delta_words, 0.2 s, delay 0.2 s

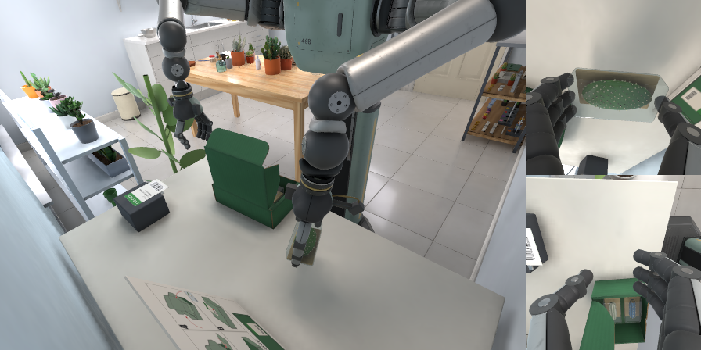R -263 419 814, 1 100 0, 61 -1 79, 51, tips 0 -36 145, 23 33 147, 0 33 146, -23 33 146. L 49 467 410, -15 99 4, -33 -1 -94, 101, tips 0 63 145, 23 -56 147, 0 -56 146, -23 -57 147. Base. Camera 1386, -5 58 81, 100 9 0

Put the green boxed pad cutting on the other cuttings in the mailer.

R down 1 open 1t500500500i500500500m500500500r500500500 L right 26 up 20 away 95 ccw 23 close 15t500491502i500506500m500505500r500503500 B500500500
